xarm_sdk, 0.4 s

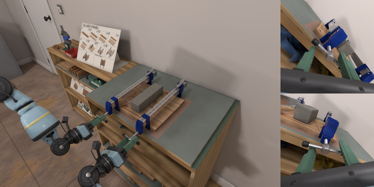R 656 -103 41, 100 1 0, 1 -79 61, 53. L 652 103 36, 100 -1 -1, 0 -79 62, 53. Base. Camera 387 -445 612, 56 56 -61, 67 -74 -6
right.set_servo_cartesian([655.9, -103.2, 41.0, 90.2, -52.3, 90.3])
right.set_gripper_position(410)
left.set_servo_cartesian([651.9, 102.6, 36.1, 90.7, -51.7, 89.1])
left.set_gripper_position(409)
base.move(0.0, 0.0, 0.0)

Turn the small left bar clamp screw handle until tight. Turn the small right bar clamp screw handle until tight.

right.set_servo_cartesian([655.6, -104.0, 42.4, 90.5, -84.4, 90.0])
right.set_gripper_position(408)
left.set_servo_cartesian([651.5, 102.6, 35.4, 94.7, -84.0, 85.0])
left.set_gripper_position(408)
base.move(0.2, -0.1, 0.0)
